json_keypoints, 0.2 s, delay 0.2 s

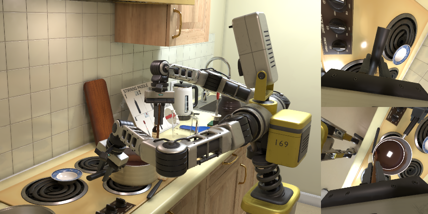R 396 152 250, -10 14 -99, 71 70 2, 9. L 465 402 93, 41 4 -91, 91 2 41, 23. Base. Camera -375 1341 673, 52 -81 -25, -83 -55 4
{"right": {"points": [408.3, 135.2, 367.7, 385.5, 141.6, 249.2, 406.0, 161.7, 249.8]}, "left": {"points": [415.7, 397.4, 201.6, 484.9, 402.7, 101.4, 445.9, 401.9, 83.6]}, "base": [0.0, 0.0, 0.000]}

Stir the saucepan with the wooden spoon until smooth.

{"right": {"points": [403.9, 138.1, 361.0, 392.1, 156.2, 242.5, 406.2, 170.1, 244.9]}, "left": {"points": [415.9, 397.3, 201.4, 482.6, 402.7, 100.1, 448.7, 401.8, 84.6]}, "base": [-0.1, 0.0, 0.000]}
